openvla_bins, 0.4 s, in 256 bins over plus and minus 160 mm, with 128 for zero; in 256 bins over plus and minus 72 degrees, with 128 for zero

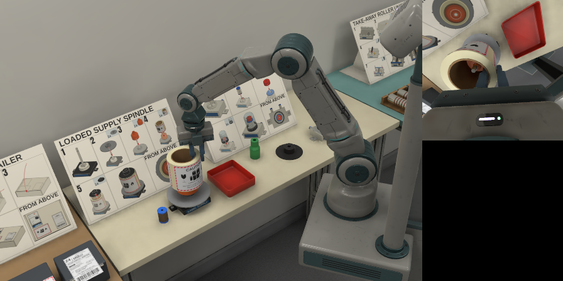R -44 57 1623, 7 83 56, 98 -17 13, 18. Base. Camera 1133, -8 -82 -56

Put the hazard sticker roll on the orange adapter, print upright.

130 154 146 128 128 128 0 128 128 128
